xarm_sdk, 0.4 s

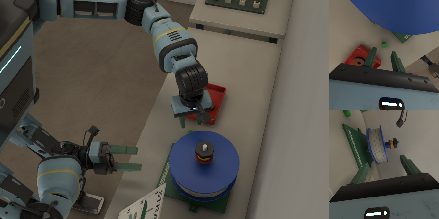R 435 22 113, 97 25 1, -1 0 100, 88. L 545 215 76, 0 0 -100, -86 -51 0, 42. Base. Camera 717 -392 1020, -23 54 -81, 95 32 -5
right.set_servo_cartesian([435.2, 22.5, 112.6, 89.7, 0.3, 104.7])
right.set_gripper_position(679)
left.set_servo_cartesian([544.7, 214.9, 76.5, 179.8, 0.0, -59.7])
left.set_gripper_position(321)
base.move(0.0, 0.0, 0.0)

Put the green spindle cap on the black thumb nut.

right.set_servo_cartesian([435.4, 22.4, 112.5, 89.6, 0.3, 104.7])
left.set_servo_cartesian([544.2, 214.8, 56.2, 179.6, 0.1, -54.1])
base.move(0.1, 0.2, 0.0)
